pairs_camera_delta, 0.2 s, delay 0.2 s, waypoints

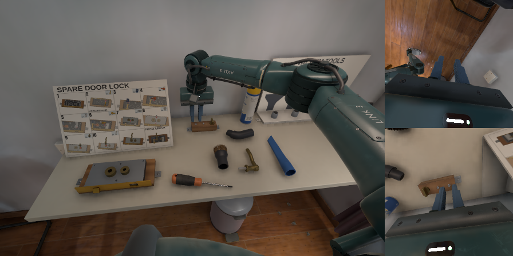R 14 -39 626, 0 75 66, -99 8 -8, 16. L -625 176 300, -1 75 66, -32 -63 71, 26. Base. Head -14 41. Camera 441, 0 -75 -66

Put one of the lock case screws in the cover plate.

R: position x=-1 y=+15 z=+13 rotation rx=-0.4 ry=+0.0 rz=+0.6 | L: position x=+0 y=+1 z=+0 rotation rx=-0.1 ry=+0.4 rz=-0.4 | base forward=+0 left=+0 turn_left=+0.0 | head pan=+0.5 tilt=+0.0
